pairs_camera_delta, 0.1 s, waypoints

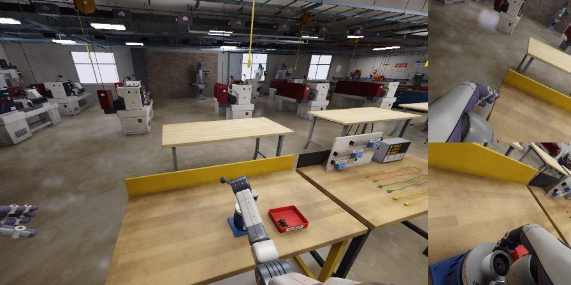R 160 322 849, -1 92 40, 59 -32 74, 36, tips 14 20 124, 24 71 126, 7 71 125, -9 41 58, -21 40 52. L -440 187 393, 61 32 72, 72 15 -68, 96, tips 15 12 123, 21 -106 124, 4 -106 125, -13 -107 122, -28 -104 102. Base. Camera 1643, 0 -92 -40

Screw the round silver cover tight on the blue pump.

R: position x=-1 y=-1 z=+1 rotation rx=-0.4 ry=+45.1 rz=+19.2 grip=-14 thumb thumb_x=+3 thumb_y=+23 thumb_z=-5 index index_x=-2 index_y=-11 index_z=-2 middle middle_x=+0 middle_y=-10 middle_z=-3 ring ring_x=+0 ring_y=+0 ring_z=+0 little little_x=+0 little_y=+1 little_z=-1 | L: position x=+0 y=+1 z=+1 | base forward=+0 left=+0 turn_left=+0.0
